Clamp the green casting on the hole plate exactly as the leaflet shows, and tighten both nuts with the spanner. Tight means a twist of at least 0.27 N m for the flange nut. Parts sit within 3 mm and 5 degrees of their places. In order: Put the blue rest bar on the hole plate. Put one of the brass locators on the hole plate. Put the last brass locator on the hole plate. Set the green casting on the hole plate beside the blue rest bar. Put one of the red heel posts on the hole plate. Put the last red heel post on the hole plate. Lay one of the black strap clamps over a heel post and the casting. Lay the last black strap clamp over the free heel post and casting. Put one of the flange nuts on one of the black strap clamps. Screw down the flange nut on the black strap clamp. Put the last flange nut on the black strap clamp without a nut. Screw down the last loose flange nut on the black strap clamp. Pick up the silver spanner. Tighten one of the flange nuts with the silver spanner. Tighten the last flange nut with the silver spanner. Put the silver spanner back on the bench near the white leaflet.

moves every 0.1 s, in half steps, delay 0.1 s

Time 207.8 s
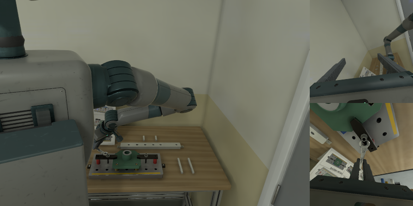C524 R427682499457584534438500422012e536596474 L352549482587507550544535417128e302614401

R514498493
R512498493
R509496494
hold
R502498497
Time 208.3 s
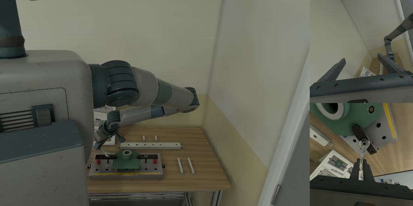C524 R430681498457584534438500422012e538595472 L352549482587507550544535417128e302614401

hold
hold
R504498501500506500500
R508498503500512500500
R512498508498522499500
R516498513499528497500
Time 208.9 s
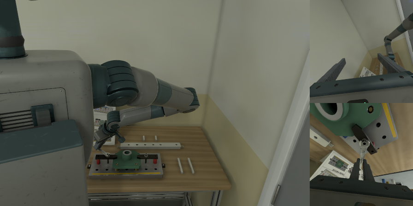C524 R430681498458584535435499424012e538595472 L352549482587507550544535417128e302614401

R521498516499536497500
R523498515500540500500
R526500515500540500500e486520500
R527500513500540500500e484518502
R528500512501540498500
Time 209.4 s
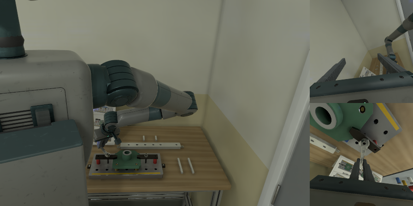C524 R434681502468584544418499443012e537599471 L352549482587507550544535417128e302614401

R529500510501540498500
R529500510501540498500
R529500507498540499500
R530500505498540499500
R531500504499540497500
